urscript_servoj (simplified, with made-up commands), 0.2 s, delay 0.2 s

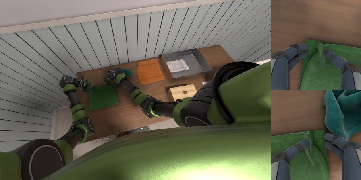R joints -25 17 81 31 -69 115, 577 54 37, 18 -1 -98, -13 -99 -1, 41, tips 0 -30 146, 12 29 147, -12 29 146. L joints 13 16 83 42 -96 81, 593 254 36, 17 -1 -98, 2 -100 2, 42, tips 0 30 146, 12 -29 147, -12 -29 147. Torso joints 701. Base. Camera 93 -17 835, 41 -13 -90, -31 -95 0
right: servoj([-0.4337, 0.3013, 1.4113, 0.5361, -1.2097, 2.0081])
right: rq_move(171)
right: set_thumb([0.000, -0.030, 0.146])
right: set_index([0.012, 0.029, 0.147])
right: set_middle([-0.012, 0.029, 0.146])
left: servoj([0.2217, 0.2749, 1.4470, 0.7366, -1.6830, 1.4074])
left: rq_move(171)
left: set_thumb([0.000, 0.030, 0.146])
left: set_index([0.012, -0.029, 0.147])
left: set_middle([-0.012, -0.029, 0.147])
set_torso([0.701])
set_base([0.000, 0.000, 0.0000])

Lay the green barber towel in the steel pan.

right: servoj([-0.4366, 0.3186, 1.4703, 0.5297, -1.2847, 2.0492])
right: rq_move(167)
right: set_middle([-0.012, 0.029, 0.147])
left: servoj([0.2154, 0.2477, 1.5839, 0.7431, -1.7848, 1.4840])
left: rq_move(163)
left: set_thumb([0.000, 0.032, 0.146])
left: set_index([0.012, -0.031, 0.147])
left: set_middle([-0.012, -0.031, 0.147])
